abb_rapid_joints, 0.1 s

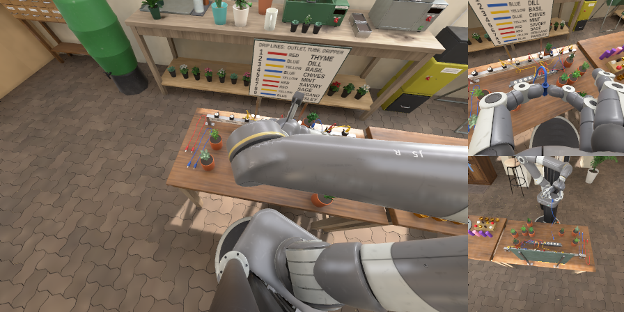R joints 51 38 147 138 151 -117 58, 324 223 487, 78 -2 -62, 2 -100 5, 6, tips 0 -17 159, 30 95 176, 0 12 161, -30 94 176. Torso joints 747. Base. Head 35 61. Camera -6 194 859, 40 28 -87, 57 -82 0
MoveAbsJ [50.6,37.6,147.0,138.0,151.1,-117.2,58.3], vmax, fine, tool0;
g_MoveTo 5.7;
Set_thumb [0.0,-16.7,158.7];
Set_index [30.3,94.9,176.4];
Set_middle [0.0,12.4,161.1];
Set_ring [-30.3,94.3,176.2];
Set_torso [747.1];
Set_base [0.0,0.0,0.0];
Set_head [35.1,60.8];

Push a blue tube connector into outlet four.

MoveAbsJ [47.0,31.0,146.8,135.8,157.0,-121.0,66.7], vmax, fine, tool0;
g_MoveTo 0.0;
Set_thumb [0.0,-1.6,149.7];
Set_index [30.3,94.7,176.5];
Set_middle [0.0,-13.6,142.1];
Set_torso [745.7];
Set_base [0.1,0.0,0.0];
